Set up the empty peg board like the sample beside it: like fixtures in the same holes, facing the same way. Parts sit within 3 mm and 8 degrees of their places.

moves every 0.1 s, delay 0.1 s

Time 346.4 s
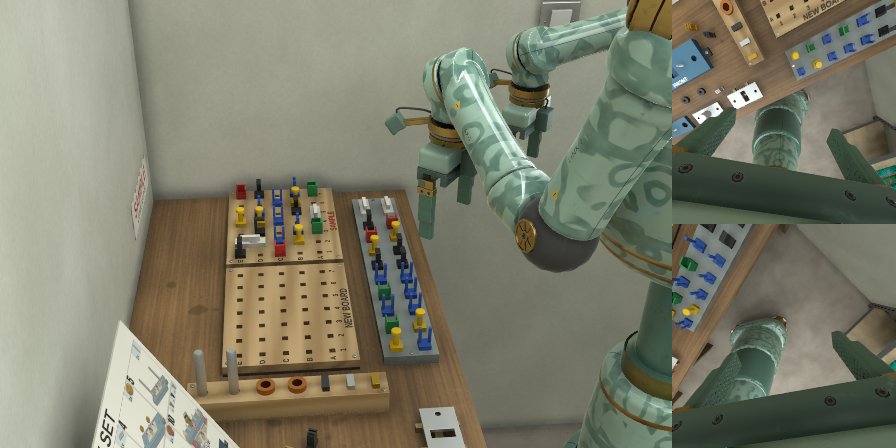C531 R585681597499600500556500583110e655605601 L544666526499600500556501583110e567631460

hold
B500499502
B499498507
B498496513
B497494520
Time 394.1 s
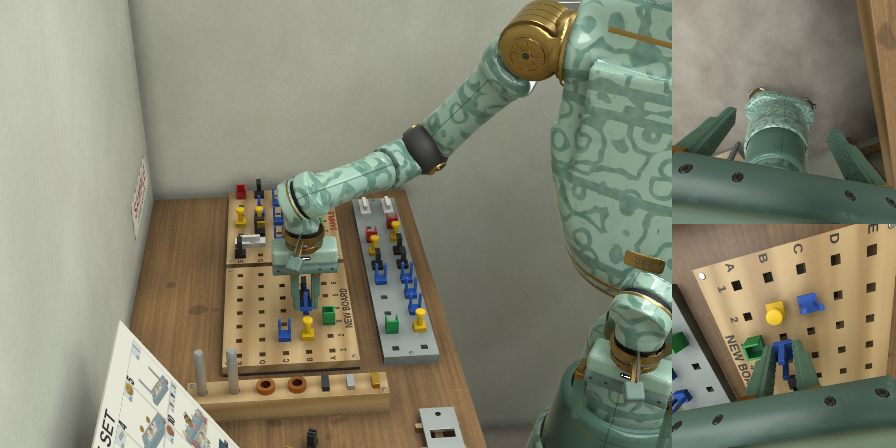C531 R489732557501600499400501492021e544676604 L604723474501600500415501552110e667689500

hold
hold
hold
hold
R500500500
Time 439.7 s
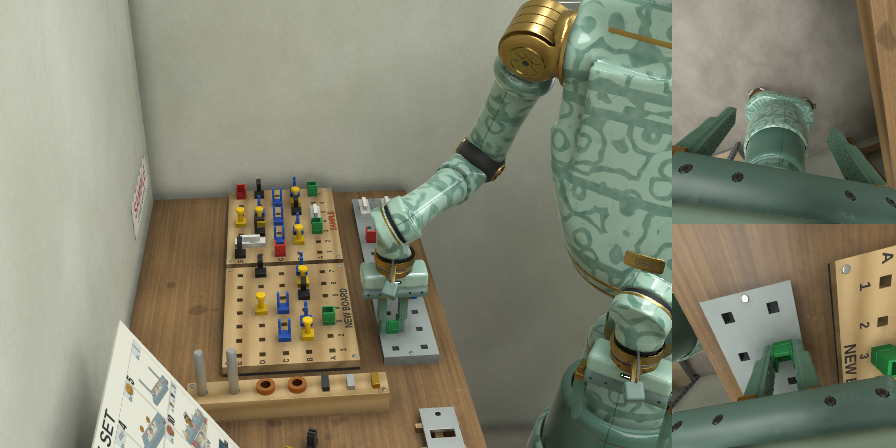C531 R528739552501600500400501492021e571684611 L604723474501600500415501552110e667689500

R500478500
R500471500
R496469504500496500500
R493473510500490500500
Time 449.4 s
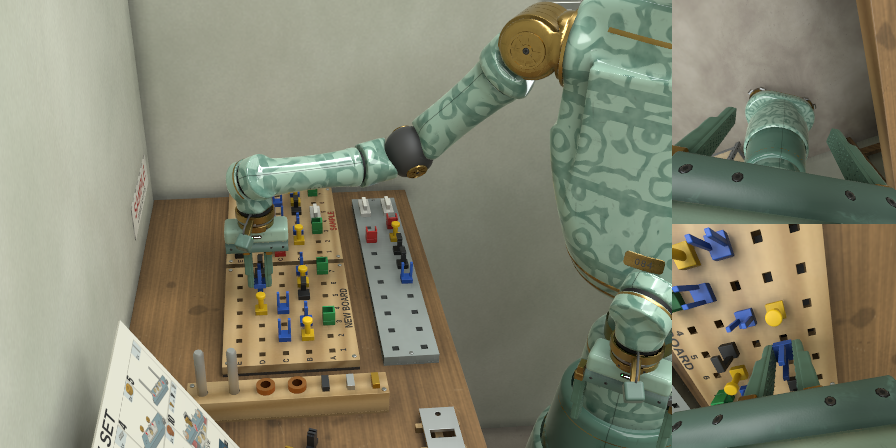C531 R468733575501600499400501493021e536674598 L604723474501600500415501552110e667689500

hold
R501501500
hold
hold
hold
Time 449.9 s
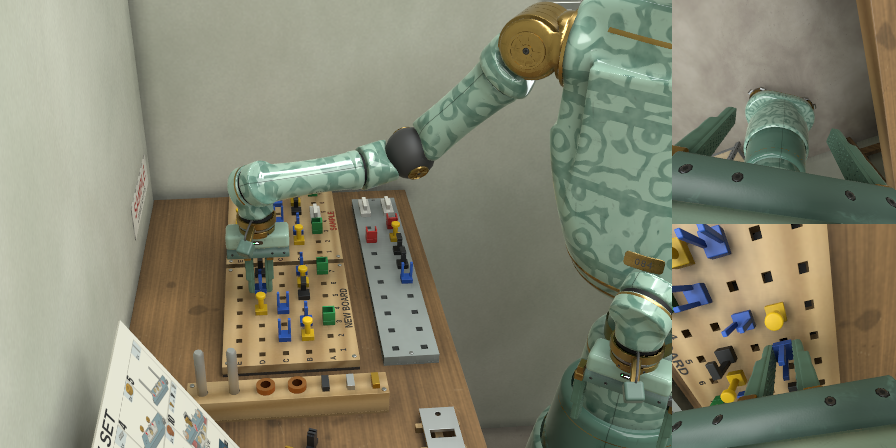C531 R468734575501600499400501492021e537674598 L604723474501600500415501552110e667689500

R501501500
R501502500
R501503500
R500503500
R500503500
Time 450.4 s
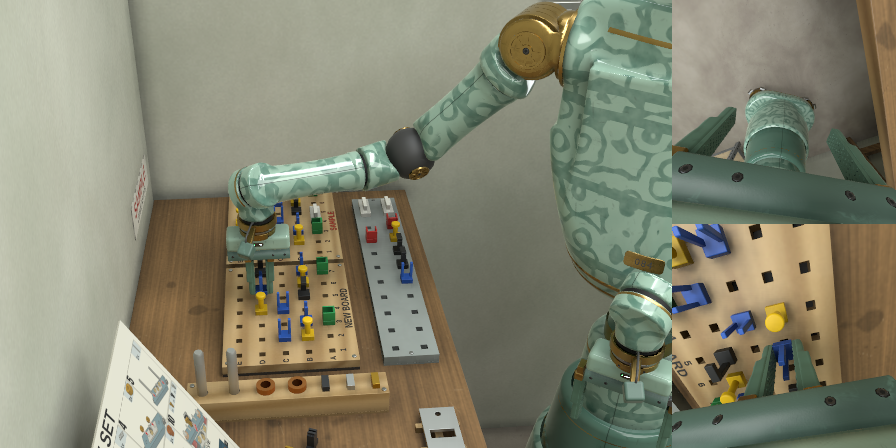C531 R469736575501600499400501492021e537674598 L604723474501600500415501552110e667689500

R501503500
R501504500
R501506500
R501505500
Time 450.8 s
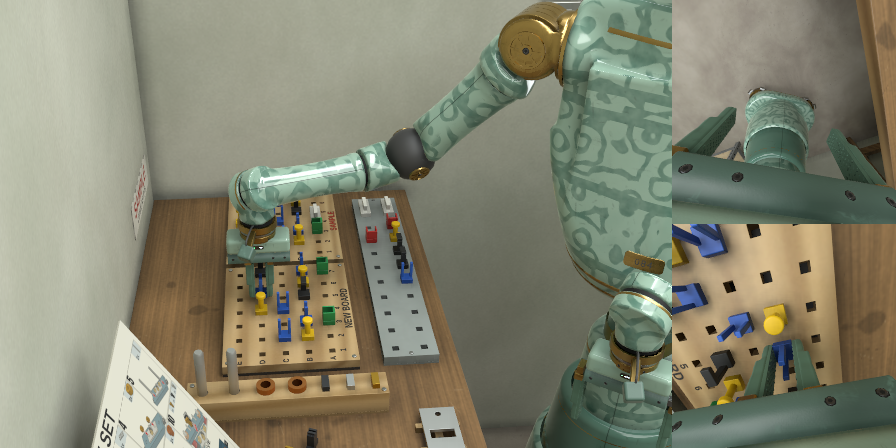C531 R468737575501600499400501492021e537674597 L604723474501600500415501552110e667689500

R500505500
R500505500
R500503500
hold
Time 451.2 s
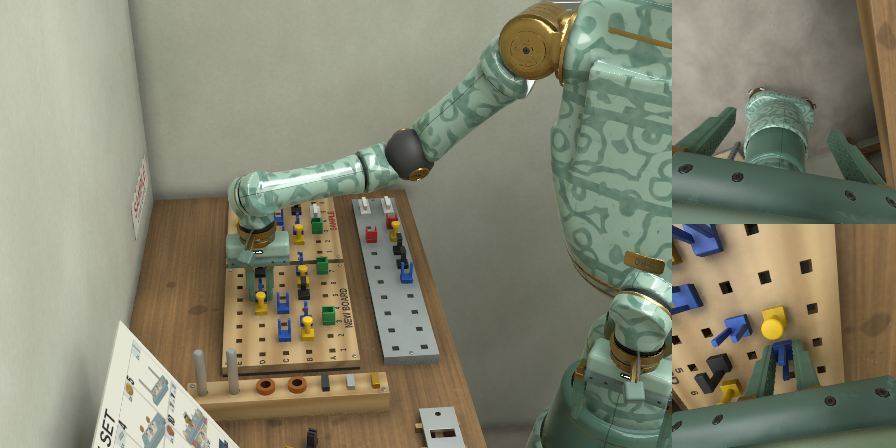C531 R468739574501600499400501492021e536674597 L604723474500600500415501552110e667689500

hold
R500500500
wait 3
R500500500500500500510
R500500500500500500506
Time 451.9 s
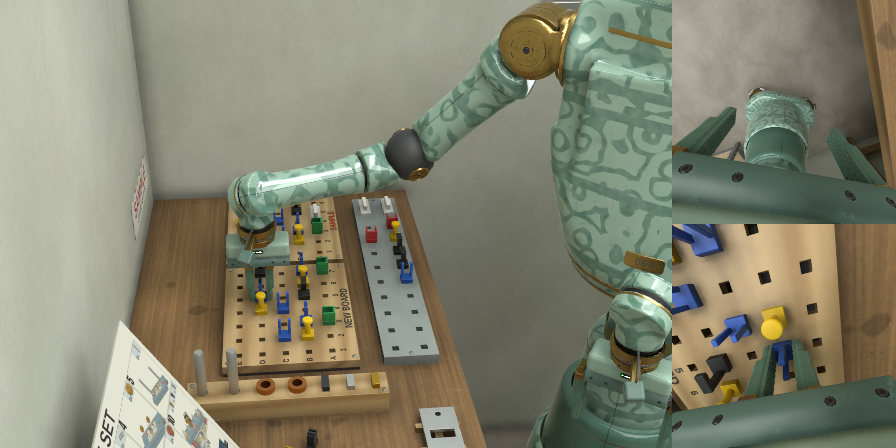C531 R468739574501600499400501492031e536674597 L604723474501600500415501552110e667689500

hold
hold
R501496500
R501489501
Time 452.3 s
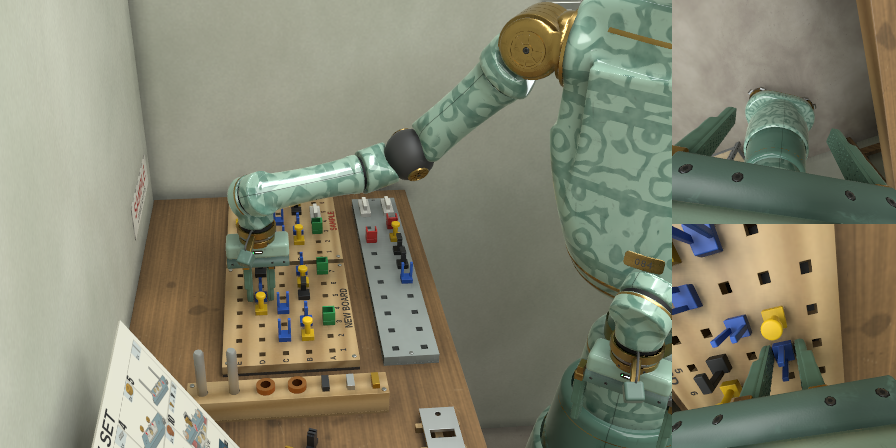C531 R468738574501600499400501492027e536674597 L604723474501600500415501552110e667689500

R501481502
R500471501
R502468502500500500507
R506476506
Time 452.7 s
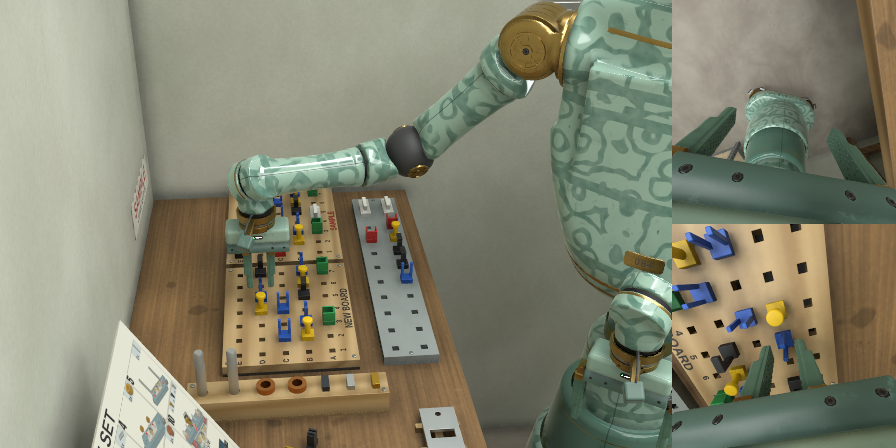C531 R469728575501600499400501492027e537673600 L604723474501600500415501552110e667689500

R513486512
R522494521
R530499530e531508525
R537500537e538508528
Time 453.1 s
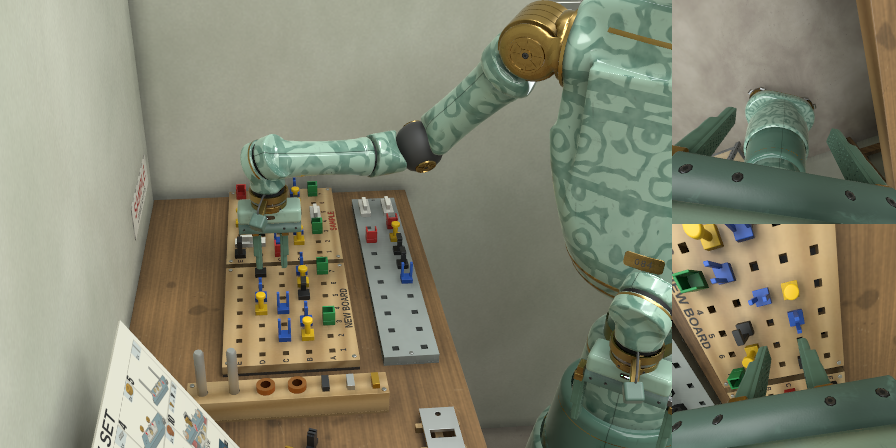C531 R477724583501600499400500492034e545675608 L604723474501600500415501552110e667689500

R541500540e543506530
R543500541e545503529
R543500541e546500526
R543500542e547497522
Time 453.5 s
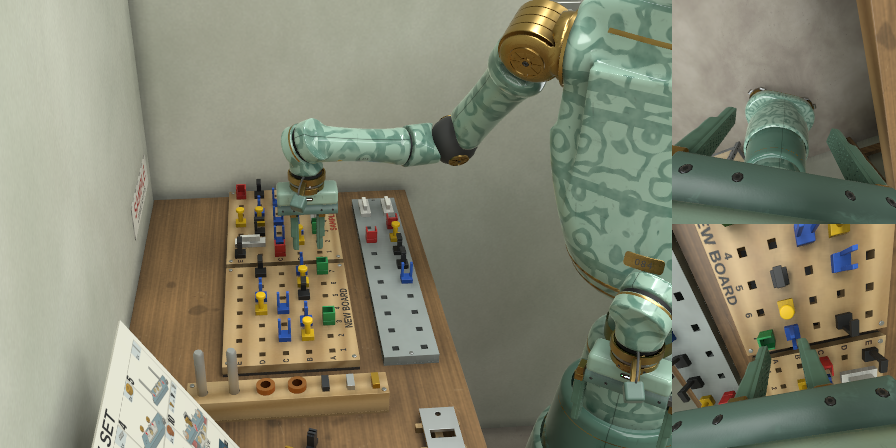C531 R494724600500600499400500493034e564677620 L604723474501600500415501552110e667689500

R542500542e547496518
R543501542e548495515
R541502540e545494512
R537503535e540493507
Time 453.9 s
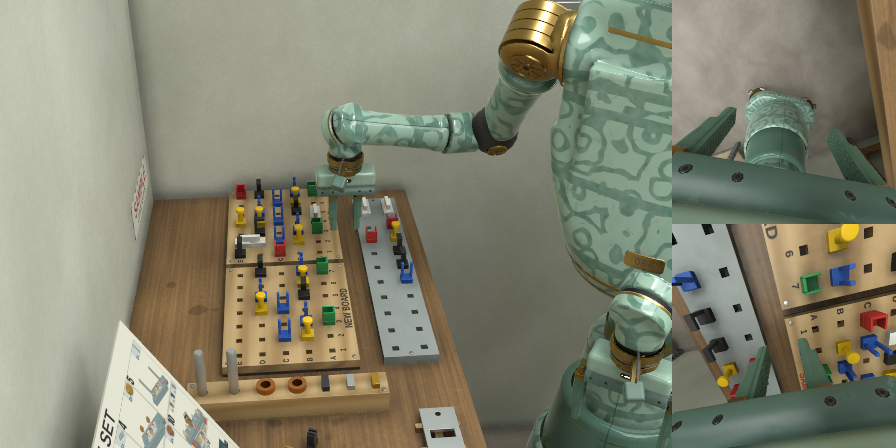C531 R512725618500600499400500493034e583675626 L604723474501600500415501552110e667689500

R531505529e532495502
R521508520
R512514512
R505520505
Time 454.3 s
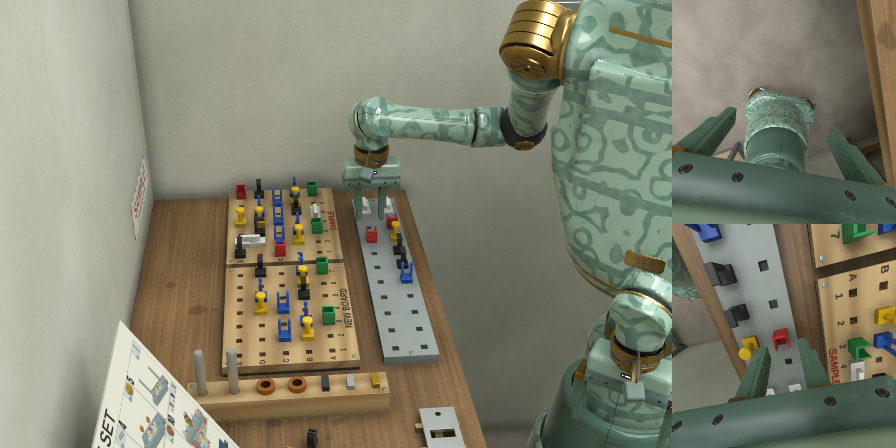C531 R521728627500600499400500493034e593674626 L604723474500600500415501552110e668689500

R501525501
R500524500
R500519499e500508490
R500513499
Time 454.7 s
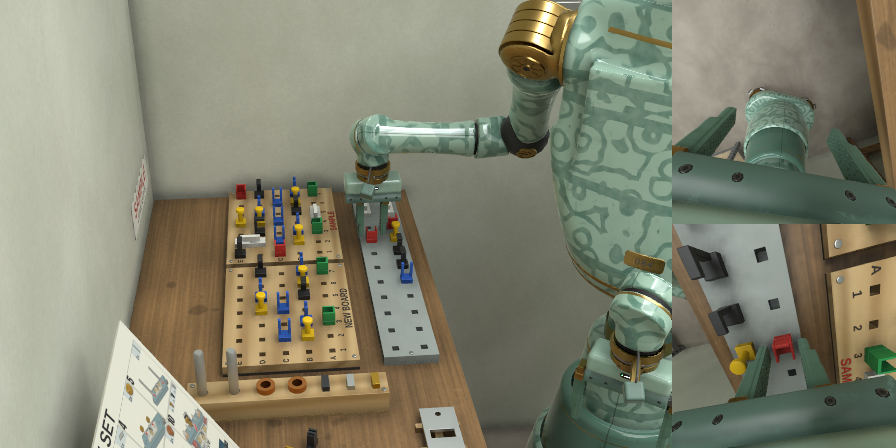C531 R522738627501600499400501493034e593677622 L604723474501600500415501552110e667689500

R500508500
hold
hold
hold
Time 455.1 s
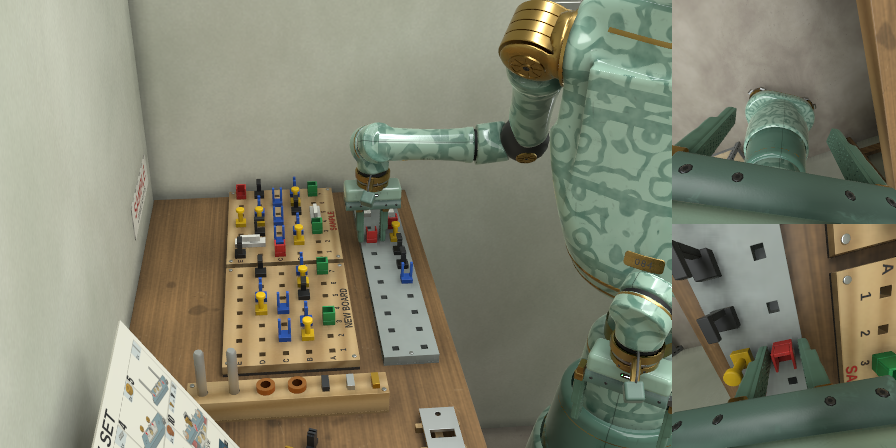C531 R522740627501600499400501493034e593678621 L604723474500600500415501552110e667689500

R500499500500500500466
hold
hold
hold
R500498500
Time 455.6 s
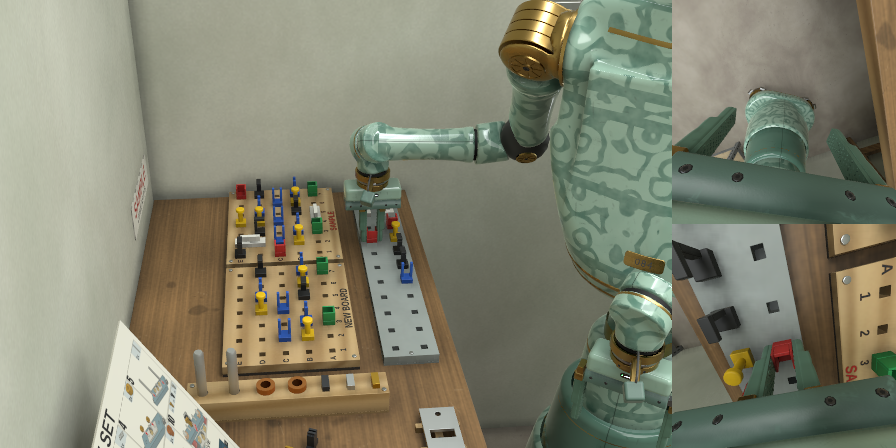C531 R522740627501600499400501493021e593678621 L604723474501600500415501552110e667689500

R500492500
R500484500
R500475500
R499471498
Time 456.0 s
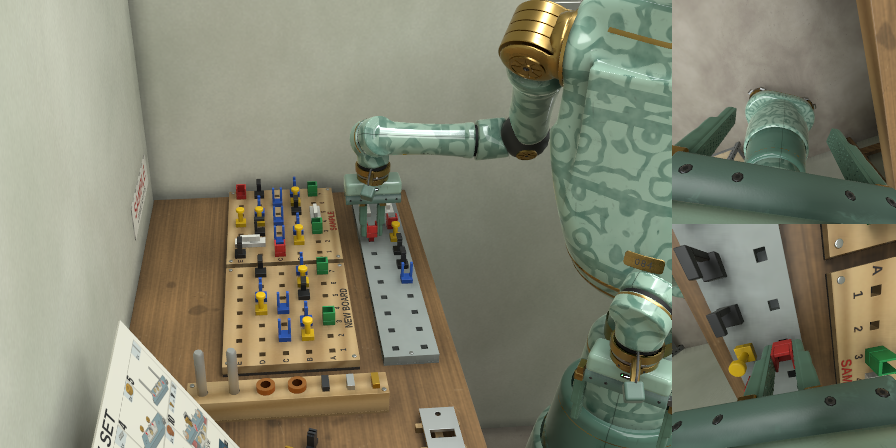C531 R522734627500600499400500493021e593676624 L604723474501600500415501552110e667689500

R497470492e497493509
R492474482
R486481468
R480488456e474503500
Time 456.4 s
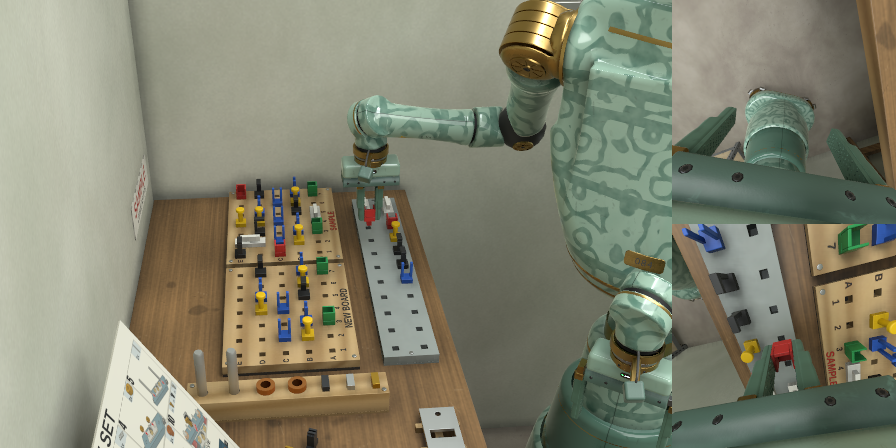C531 R518723620501600499400501493021e590673627 L604723474500600500415501552110e668689500

R476494445e467509492
R473498439e461510487
R473500438e457510483
R473500438e456509479
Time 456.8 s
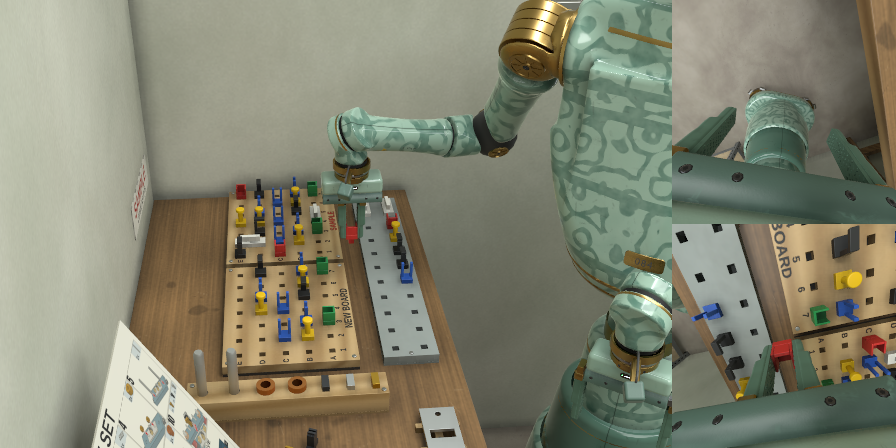C531 R507722596501600500400501493021e573677622 L604723474501600499415501552110e667689500

R473500438e456507474
R472499437e456506469
R473499438e458505464
R473499438e460503459
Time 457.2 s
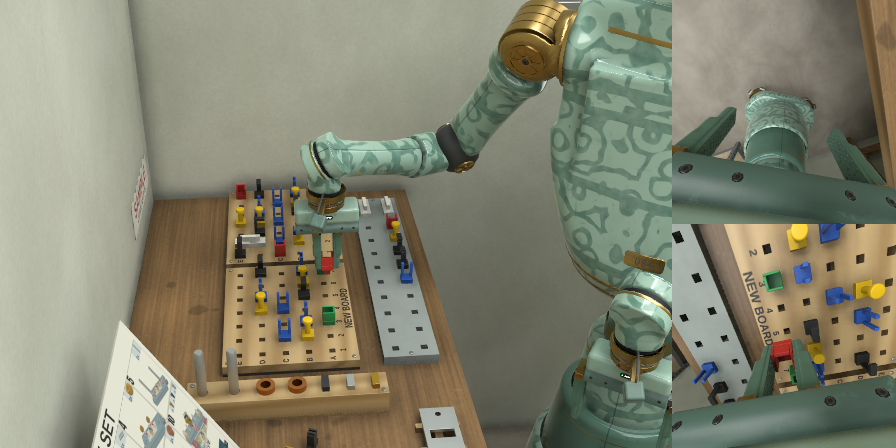C531 R496722569502600500400502492021e554680609 L604723474501600499415501552110e667689500

R473499438e464501454
R474501440e469499451
R477504445e475497453
R481507455e482496461
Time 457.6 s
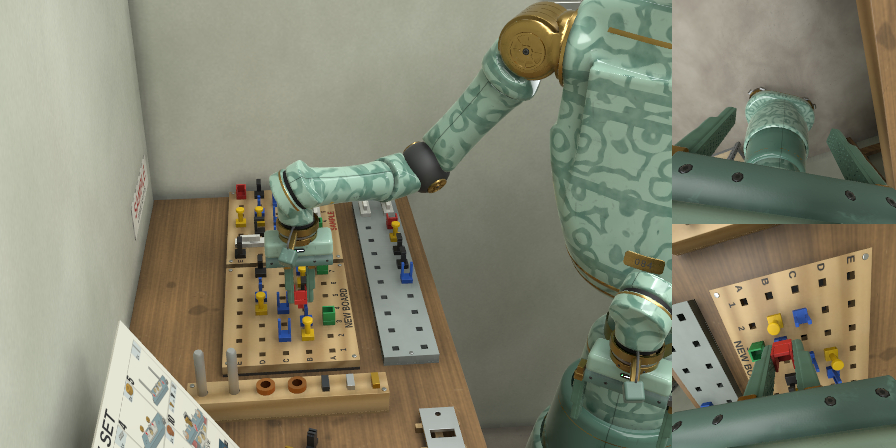C531 R485722545502600500400502492021e540679590 L604723474500600499415501552110e667689500

R487513469499499501500e490498473
R493519482e497500484
R498523492
R501523498
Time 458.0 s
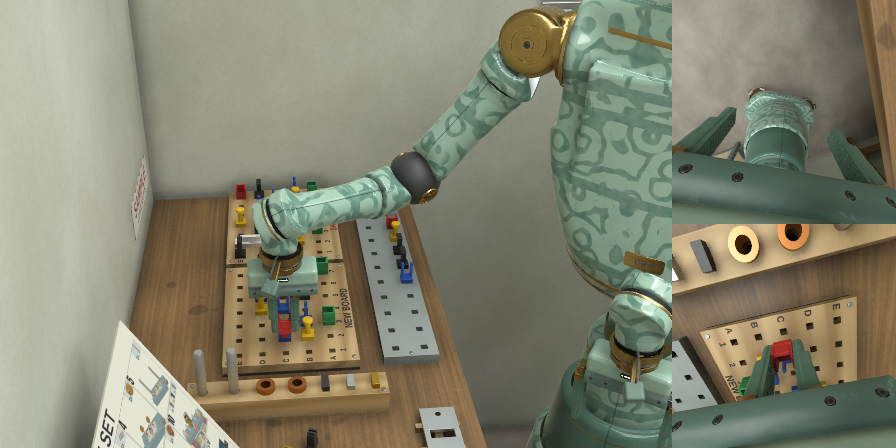C531 R481729536501600500400501492021e537678581 L604723474500600500415501552110e667689500

R502517500
R501509500
hold
hold
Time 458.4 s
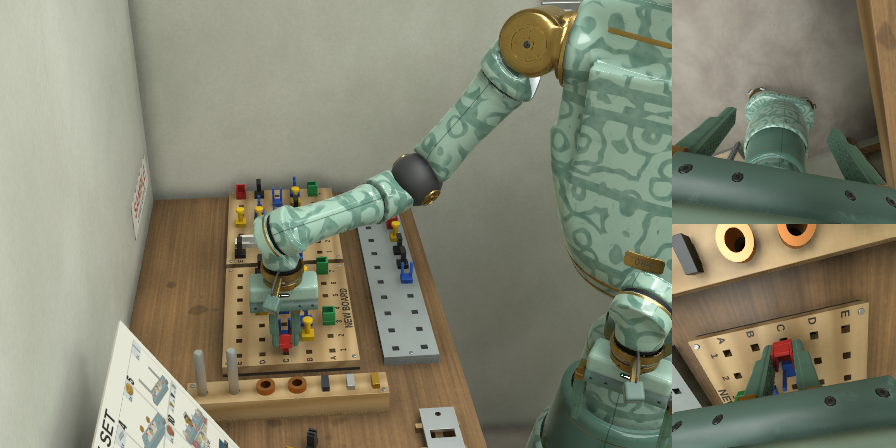C531 R482734536501600499400501491021e538679581 L604723474501600500415501552110e667689500

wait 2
R500500500
R500501500
R500502500
R501502500
R501503500
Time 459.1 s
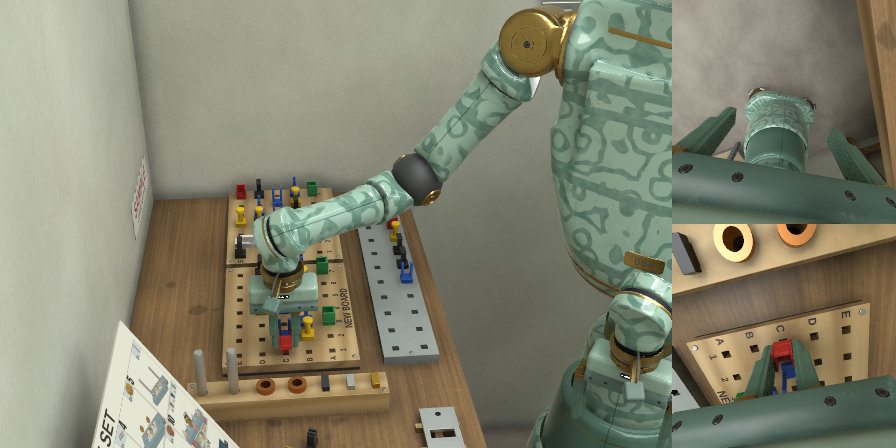C531 R482735536501600499400501492021e538679581 L604723474501600500415501552110e667689500

R501503501
R501503501
R501504501
R501506500
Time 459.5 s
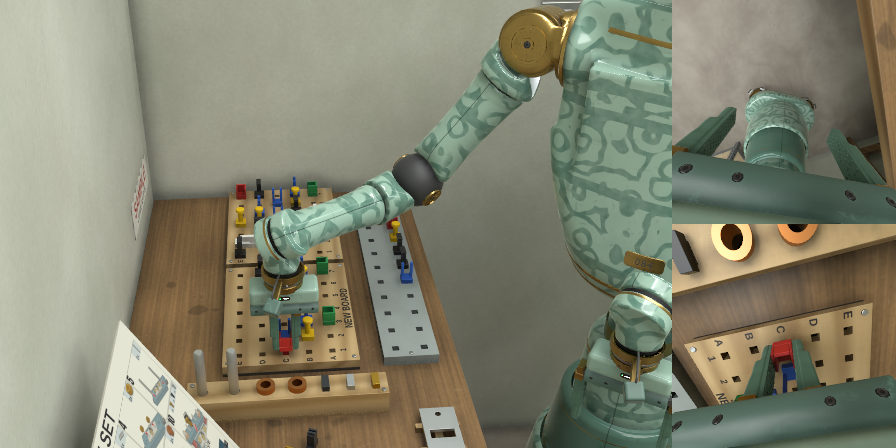C531 R482736536500600499400500492021e538679581 L604723474501600500415501552110e667689500

R501506500
R500505500
R500504500
R500503500
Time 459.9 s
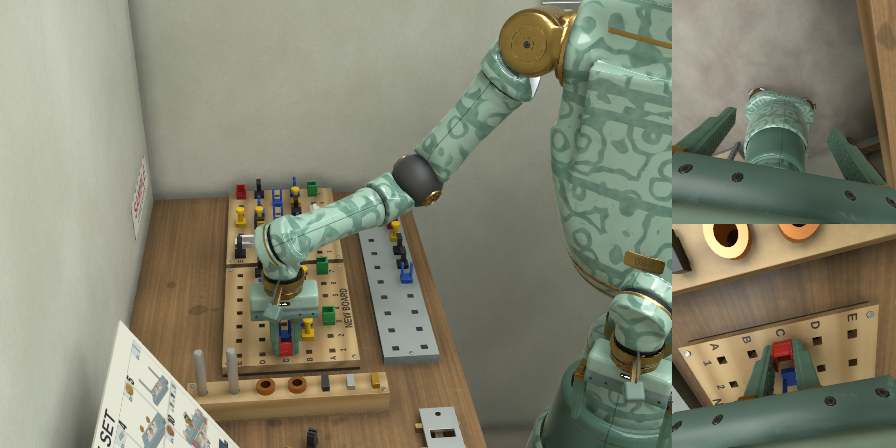C531 R482739536501600500400501491021e538679581 L604723474501600500415501552110e667689500

hold
R500502500500501500500
hold
hold
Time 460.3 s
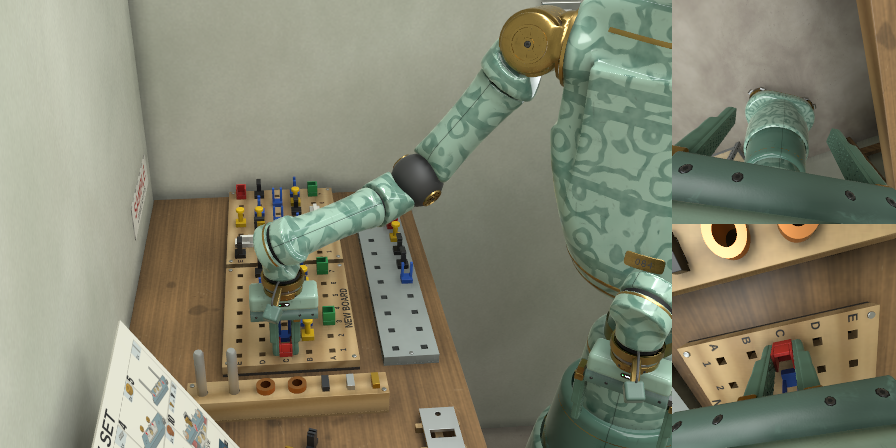C531 R482739536501600499400501492021e538679581 L604723474500600500415501552110e667689500

R500500500
hold
hold
hold
R500500500500500500510
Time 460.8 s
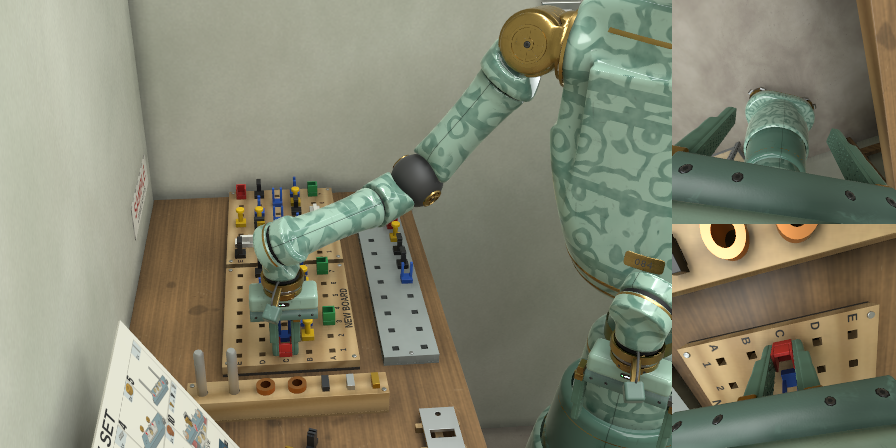C531 R482739536501600499400501492021e538679581 L604723474501600500415501552110e667689500

R500500500500500500506
hold
hold
R500498500
R500491500
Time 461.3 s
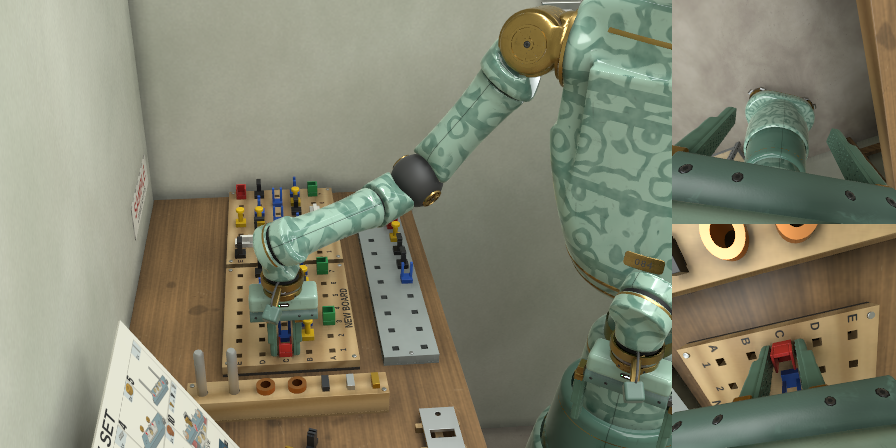C531 R482739536501600499400501492027e538679581 L604723474501600500415501552110e667689500

R500482500
R501472500
R502468501500500500507
R505474505500504500500
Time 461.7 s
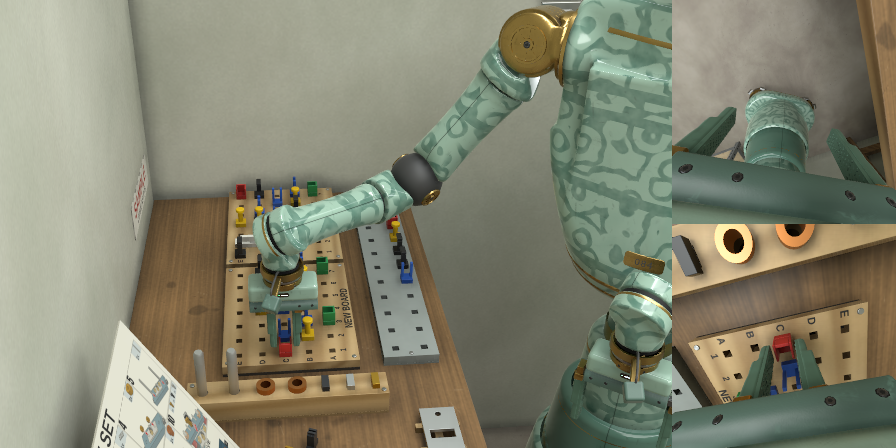C531 R482730535501600499400501492027e538678582 L604723474501600500415501552110e667689500

R511484511500509500500
R521493521500517500500
R531498530500524499500
R538500538500530499500e539515529
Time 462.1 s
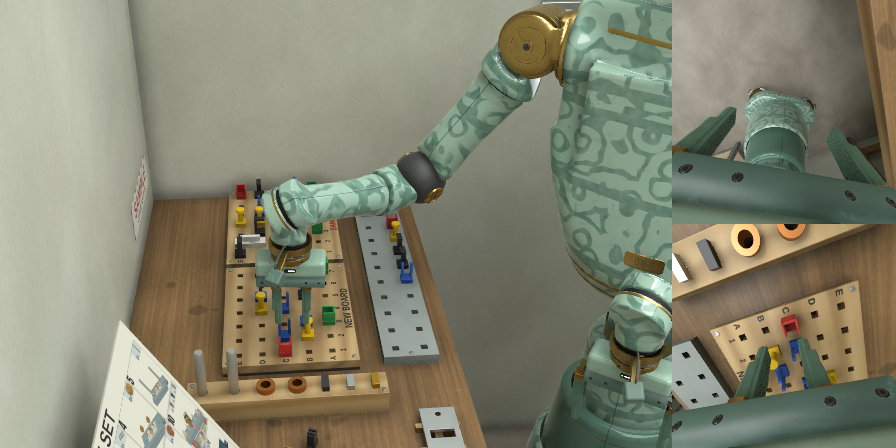C531 R488724542500600499400500510034e545682590 L604723474501600500415501552110e667689500

R543500542500534499500e546514530
R545501543501536499500e550510530
R545501544501537499500e552506529
R545501545501537499500e555503526
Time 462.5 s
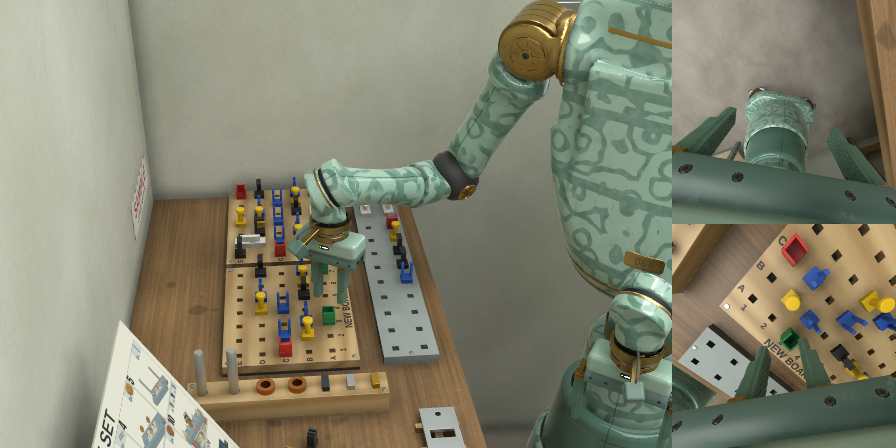C531 R505724559500600499417501555034e565686602 L604723474501600500415501552110e667689500

R546501545501536499500e557500523
R545501544500536499500e559496518
R544501543500536499500e560493513
R540503539501532499500e556490507
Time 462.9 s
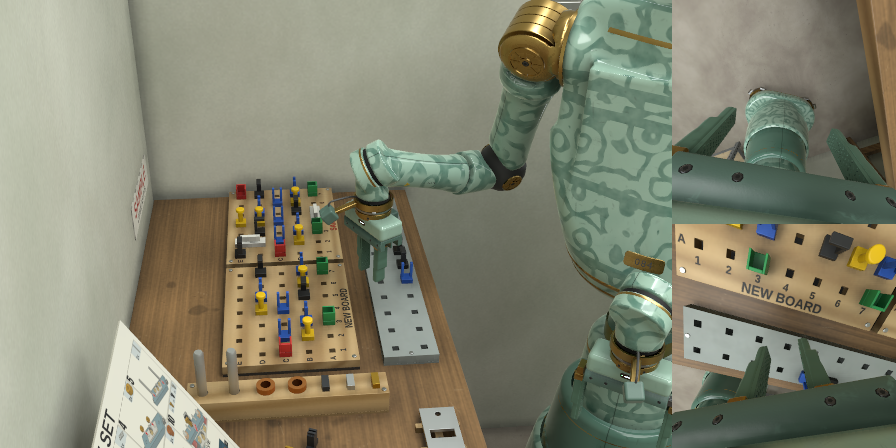C531 R524724577501600499456502590034e590685610 L604723474501600500415501552110e667689500

R535505534501527499500e549490502
R525508524501520500500
R515512514500512500500
R506519506
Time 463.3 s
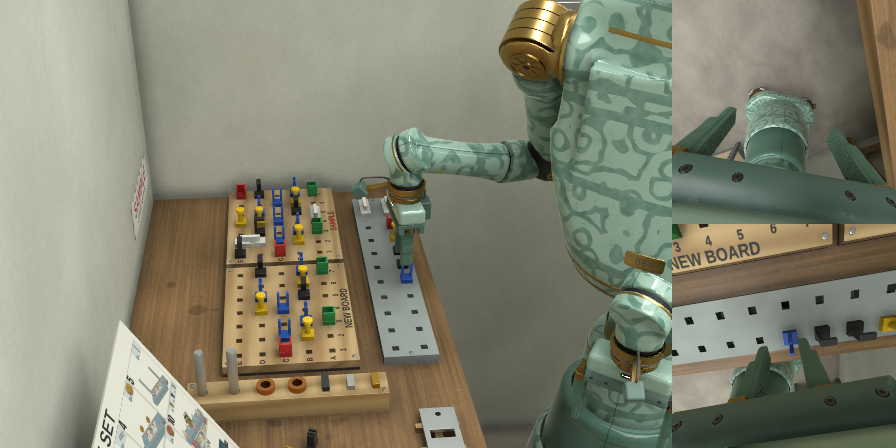C531 R536727590501600499490501599034e606681610 L604723474500600500415501552110e667689500

R502525502
R500525500501500500500
R500521500
R500514500
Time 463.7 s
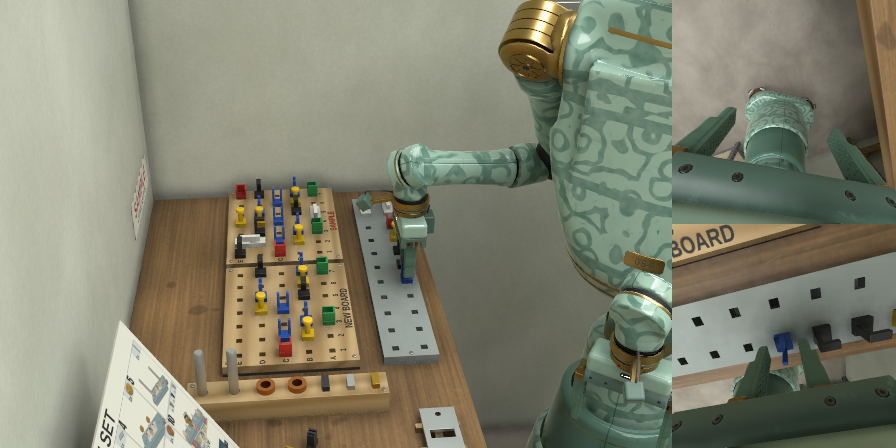C531 R537736591501600500492500600034e607682608 L604723474500600500415501552110e667689500

R501509500
hold
hold
hold
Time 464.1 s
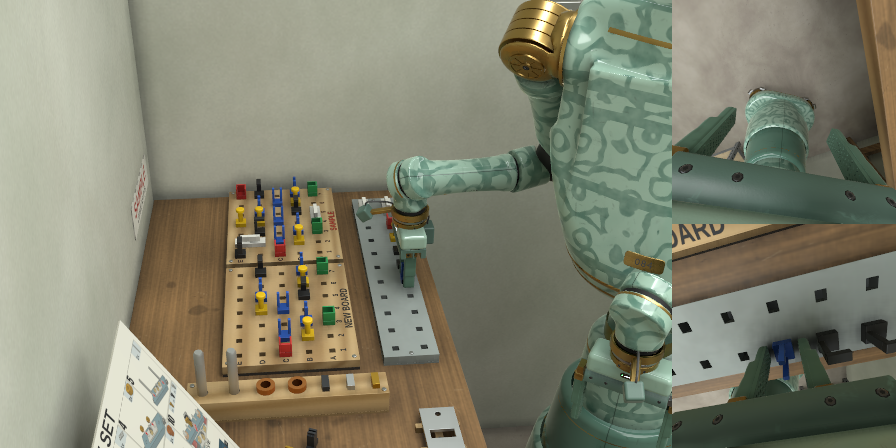C531 R537740591501600500492500600034e607682608 L604723474500600500415501552110e667689500

R500500500500500500466
hold
hold
hold
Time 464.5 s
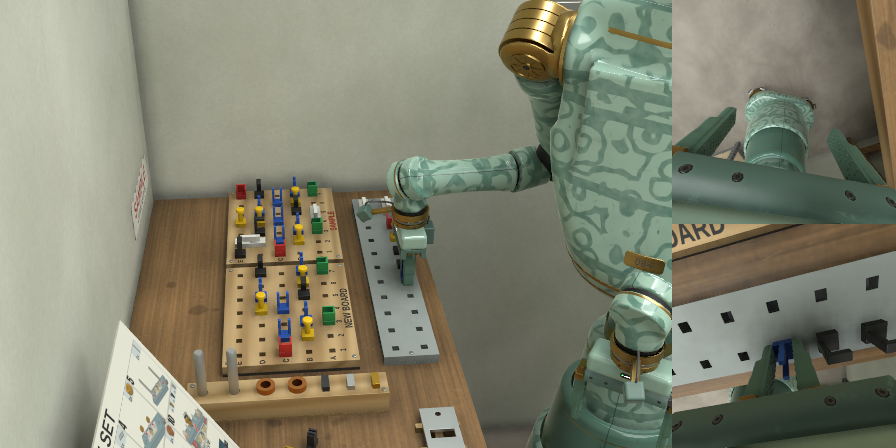C531 R537740591501600500492500600021e607682608 L604723474500600500415501552110e667689500

R500498500
R500493500
R500486500
R500477500
R499471500
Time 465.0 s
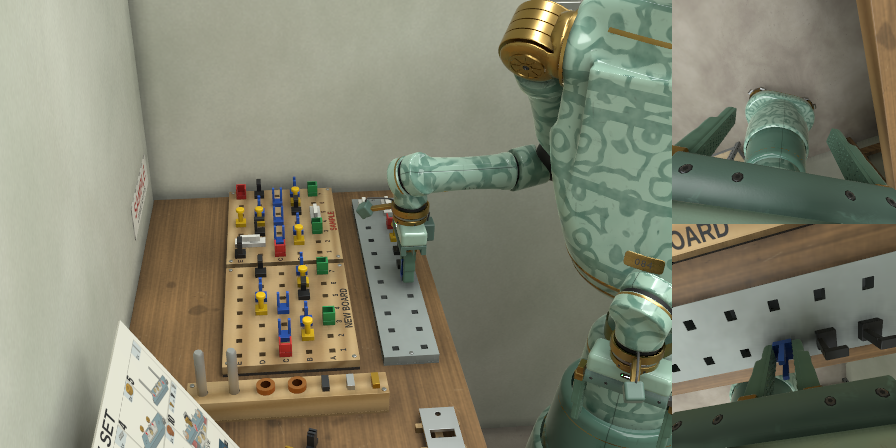C531 R537736591501600500492500600021e607681609 L604723474501600500415501552110e667689500

R494470500
R486473499
R473480497
R461487497
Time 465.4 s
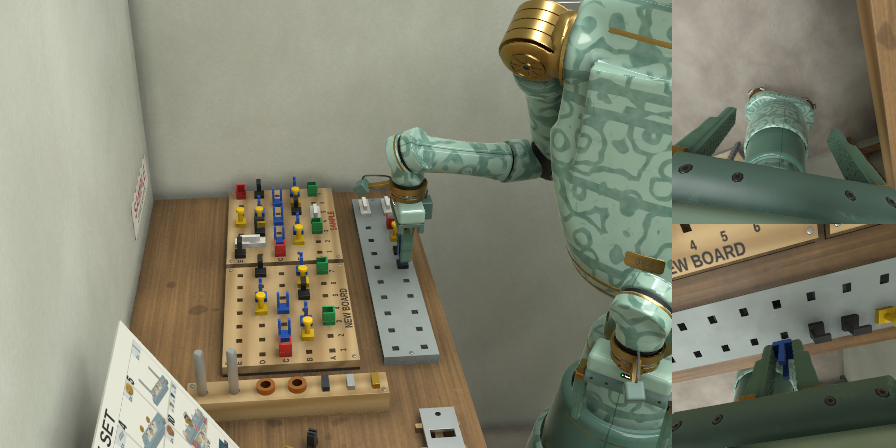C531 R533724590501600500492500600021e599683612 L604723474500600500415501552110e667689500

R451494496499500500500e444501511
R445498496e441497510
R443499495e442497501
R444499495e446498491
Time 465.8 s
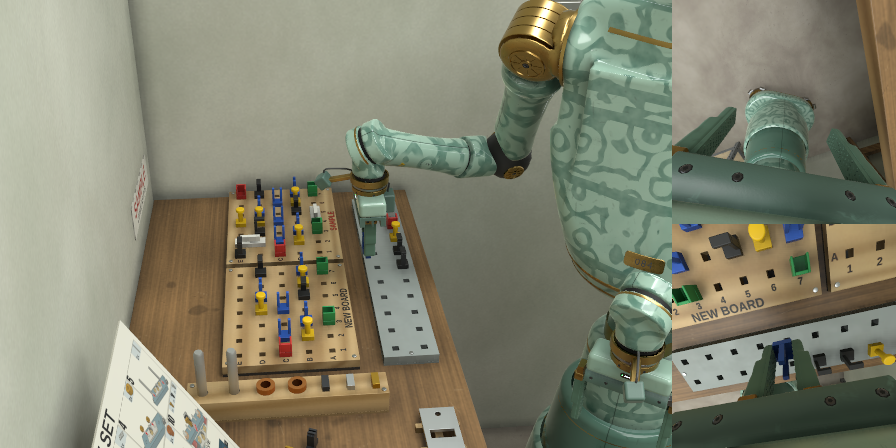C531 R512722589502600499492501600021e574682615 L604723474500600500415501552110e668689500

R444500495e449497485
R444501495e451495483
R449503495e457493482
R458506496e466493483
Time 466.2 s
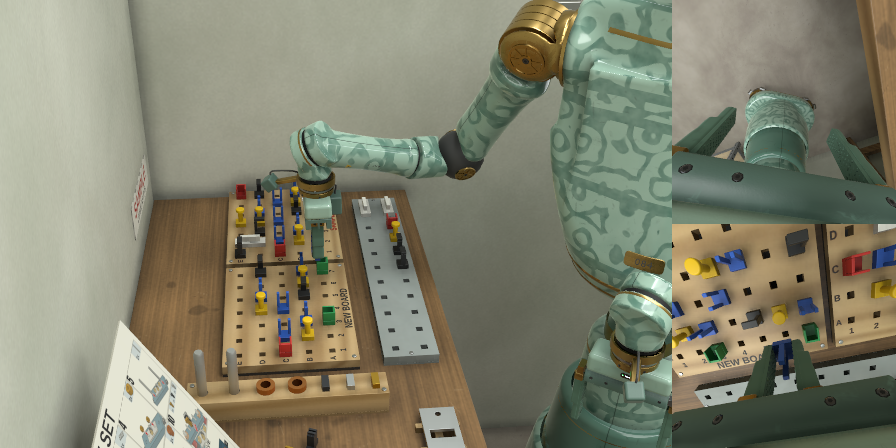C531 R489722587502600499492501600021e554680608 L604723474500600500415501552110e667689500

R470513498
R482519499
R492523499
R498523499
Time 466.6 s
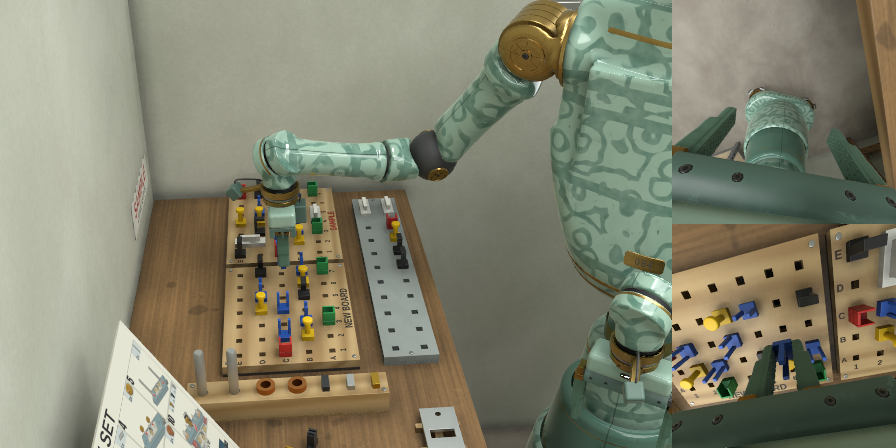C531 R478728586501600499492501600021e547679604 L604723474501600500415501552110e668689500

R501518500
R502510500
R501504500
hold
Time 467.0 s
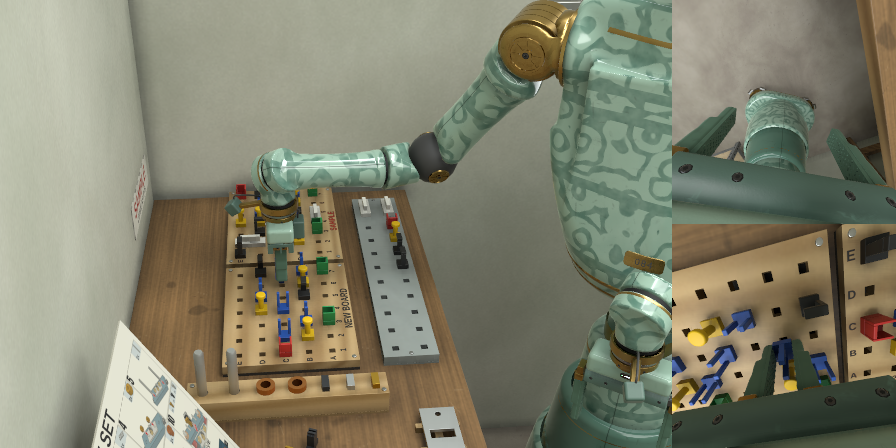C531 R478734585501600499492501600021e548679603 L604723474501600500415501552110e667689500

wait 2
R501500500
R501502500
R501503500
R500503500
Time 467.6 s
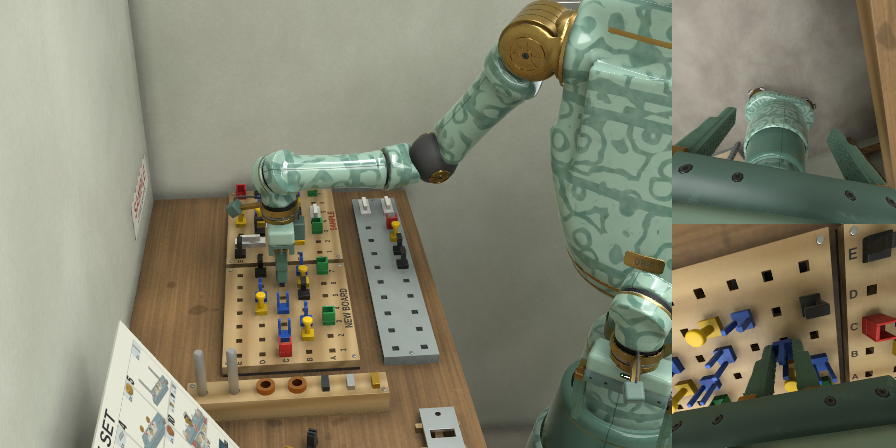C531 R478735586501600499492501600021e548679603 L604723474501600500415501552110e667689500

R500503500
R501503500
R501503500
R501504500
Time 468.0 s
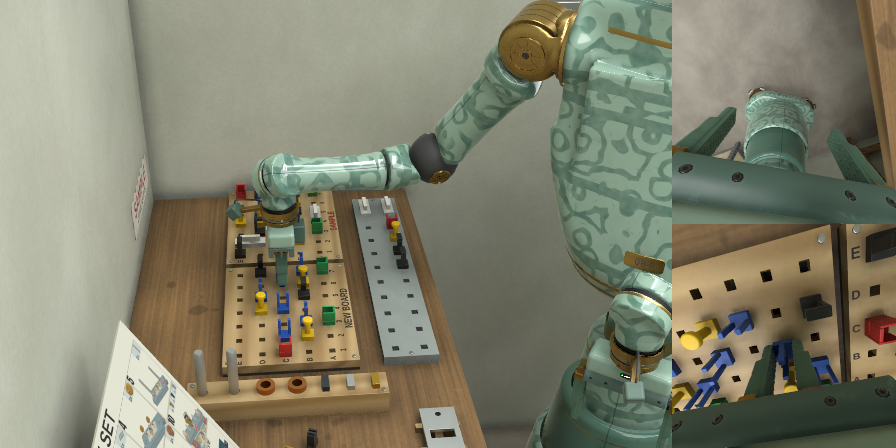C531 R478736586500600499492501600021e548679603 L604723474501600500415501552110e667689500

R501505500
R500506500
R500505500
R500503500
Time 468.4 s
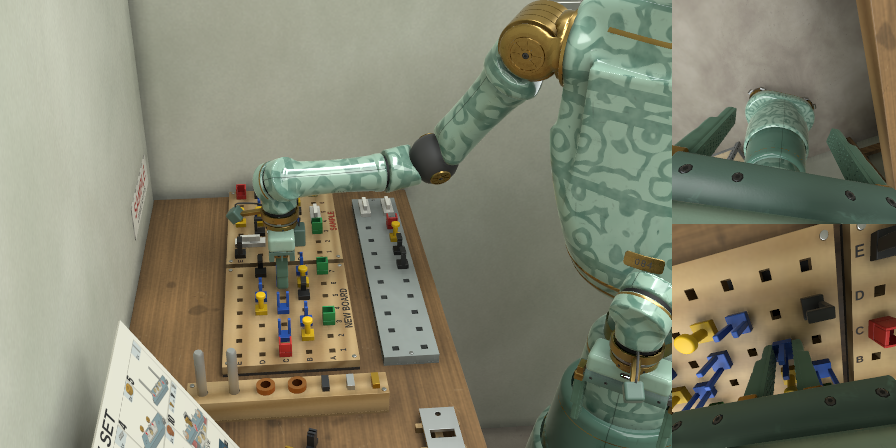C531 R478739586501600499492501600021e548679603 L604723474501600500415501552110e667689500

R500502500
hold
hold
R500500500
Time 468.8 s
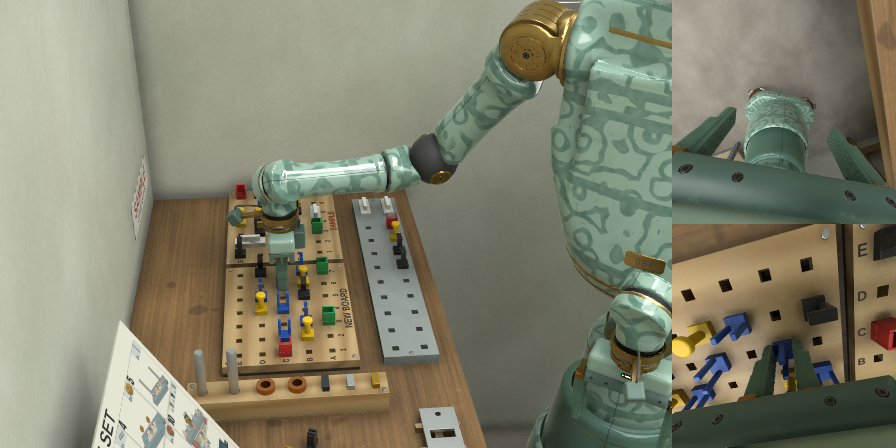C531 R478739586501600499492501600021e548679603 L604723474500600500415501552110e667689500

hold
hold
hold
hold
R500500500500500500510
R500500500500500500506
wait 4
